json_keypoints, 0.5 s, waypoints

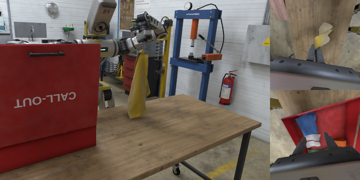R 377 -341 226, 0 0 -100, 100 1 0, 61. L 400 161 418, 27 -5 -96, -94 18 -27, 5. Base. Camera 1470 -650 573, -78 55 -28, 56 83 5
{"right": {"points": [377.1, -341.4, 346.2, 336.6, -342.0, 226.3, 417.3, -341.0, 226.1]}, "left": {"points": [368.0, 166.1, 533.1, 388.7, 162.8, 414.3, 412.2, 158.2, 421.1]}, "base": [0.0, 0.0, 0.000]}

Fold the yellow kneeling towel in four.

{"right": {"points": [376.9, -341.4, 346.2, 336.5, -342.0, 226.2, 417.2, -341.0, 226.2]}, "left": {"points": [368.0, 166.3, 533.5, 391.0, 162.5, 415.3, 409.9, 158.9, 420.8]}, "base": [0.0, -0.1, 0.000]}
